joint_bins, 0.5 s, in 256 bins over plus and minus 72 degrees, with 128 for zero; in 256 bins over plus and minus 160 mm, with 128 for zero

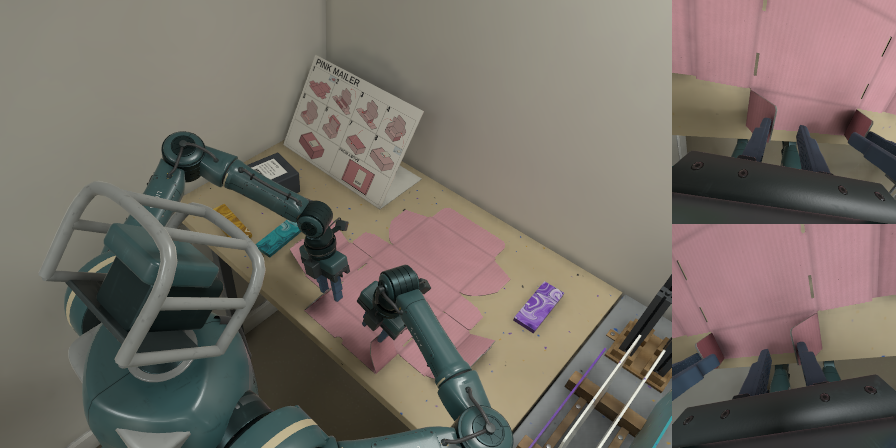R joints 81 34 -80 104 -93 84 -110, 440 -65 84, 1 23 -97, -1 -97 -23, 37. L joints 109 32 -115 104 108 -60 65, 442 76 84, 1 -22 -98, 0 -98 22, 37. Torso joints 371. Base. Camera -91 -476 1089, 49 50 -71, 71 -70 1

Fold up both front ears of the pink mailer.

116 128 127 126 123 111 123 69 117 128 126 127 124 145 126 71 129 128 128 128
